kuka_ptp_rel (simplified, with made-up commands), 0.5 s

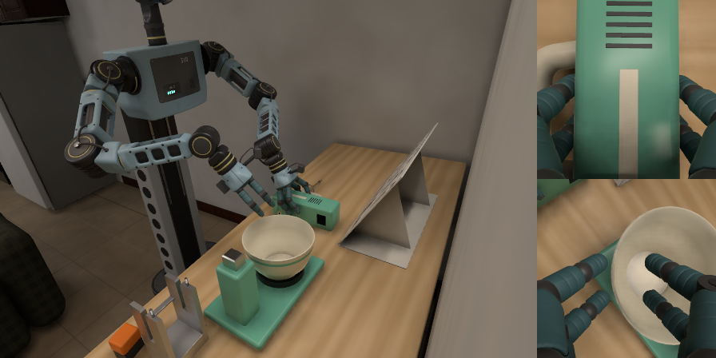R joints 40 45 -43 95 -127 64 -111, 600 -217 180, 51 26 -82, 74 -61 27, 30, tips 19 -23 131, 19 23 131, -19 23 131, -19 -24 131. L joints 56 7 -86 63 -150 62 -20, 585 3 49, 50 0 -87, 0 -100 0, 71, tips 19 43 131, 19 -44 131, -19 -43 131, -19 44 131. Torso joints 773. Base. Camera 1028 -773 625, -52 72 -47, 83 55 -8

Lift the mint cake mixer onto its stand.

R: PTP_REL {A1 3.03, A2 -0.25, A3 2.02, A4 2.75, A5 1.61, A6 6.86, A7 5.78}
R: GRIP(43.8)
R: SET_thumb({thumb_x 0.0, thumb_y -7.1, thumb_z 0.0})
R: SET_index({index_x 0.0, index_y 6.6, index_z 0.9})
R: SET_middle({middle_x 0.0, middle_y 6.2, middle_z 0.8})
R: SET_ring({ring_x 0.0, ring_y -7.0, ring_z 1.0})
L: PTP_REL {A1 2.43, A2 2.69, A3 1.30, A4 6.70, A5 1.68, A6 4.91, A7 0.05}
L: GRIP(49.4)
L: SET_thumb({thumb_x 0.0, thumb_y -46.2, thumb_z -18.1})
L: SET_index({index_x 0.0, index_y 64.4, index_z -35.8})
L: SET_middle({middle_x 0.0, middle_y 61.3, middle_z -36.7})
L: SET_ring({ring_x 0.0, ring_y -64.6, ring_z -35.8})
